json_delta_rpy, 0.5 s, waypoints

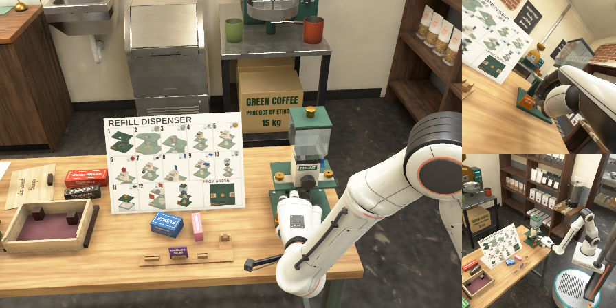R 566 156 79, 53 -29 -80, 72 -34 61, 14, tips 24 72 170, 30 108 178, 6 108 178, -14 58 94, -30 55 84. Base. Camera -140 566 940, 75 -27 -61, -36 -93 -3

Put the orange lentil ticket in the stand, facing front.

{"arm": {"position": {"x": -57.2, "y": 17.1, "z": 26.8}, "rotation": {"roll": -0.1, "pitch": 0.2, "yaw": -0.1}, "grip": 0.10, "thumb": {"thumb_x": 0.1, "thumb_y": 0.0, "thumb_z": 0.0}, "index": {"index_x": -0.1, "index_y": -0.1, "index_z": 0.0}, "middle": {"middle_x": 0.0, "middle_y": -0.1, "middle_z": 0.0}, "ring": {"ring_x": -0.1, "ring_y": 0.1, "ring_z": 0.2}, "little": {"little_x": -0.1, "little_y": 0.2, "little_z": -0.9}}}
